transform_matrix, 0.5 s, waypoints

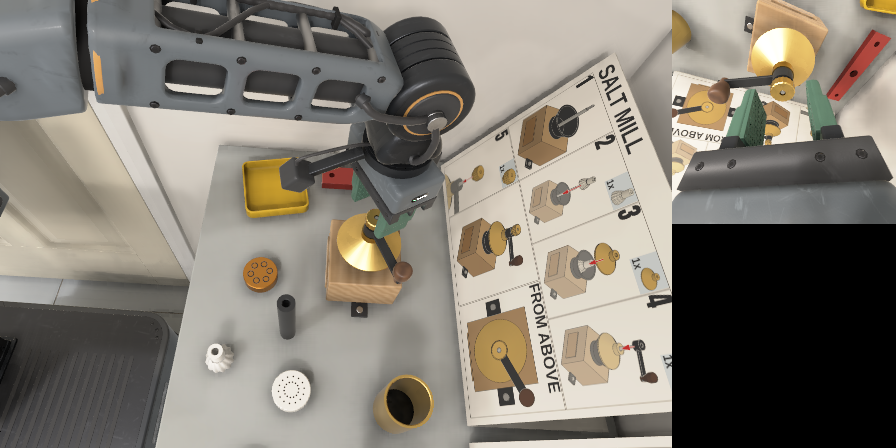R 668 160 949, 0 0 -100, -50 86 0, 44. Camera 596 -111 1380, 5 49 -87, 100 5 8
matrix: -0.864 -0.504 -0.001 0.668 -0.504 0.864 -0.005 0.160 0.003 -0.004 -1.000 0.949; gripper: 0.044

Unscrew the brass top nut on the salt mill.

matrix: -0.864 -0.504 0.000 0.669 -0.504 0.864 -0.004 0.159 0.002 -0.004 -1.000 0.928
